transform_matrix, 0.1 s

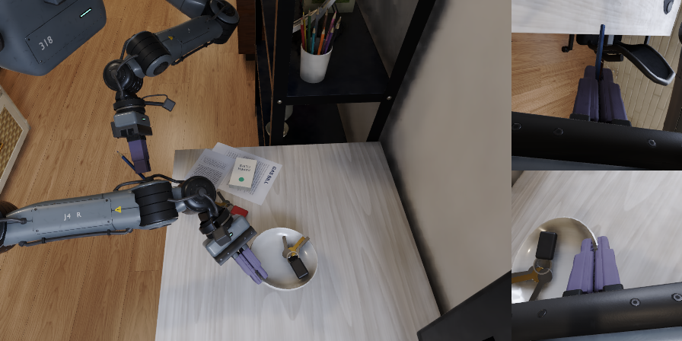R 690 -287 96, 77 -27 -58, -42 -89 -15, 5. L 357 -180 157, 48 -63 -61, 21 -60 77, 6. Base. Camera 789 -534 809, -23 55 -80, 92 39 0
right matrix: 0.481 -0.425 0.767 0.690 -0.364 -0.893 -0.266 -0.287 0.798 -0.151 -0.584 0.096; gripper: 0.005
left matrix: 0.852 0.213 0.479 0.357 0.501 -0.596 -0.627 -0.180 0.152 0.774 -0.615 0.157; gripper: 0.006
base: 0.000 0.000 0.000

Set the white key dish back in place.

right matrix: 0.472 -0.429 0.770 0.734 -0.369 -0.890 -0.269 -0.267 0.800 -0.157 -0.579 0.098; gripper: 0.000
left matrix: 0.852 0.214 0.478 0.357 0.502 -0.595 -0.628 -0.180 0.150 0.775 -0.614 0.157; gripper: 0.000
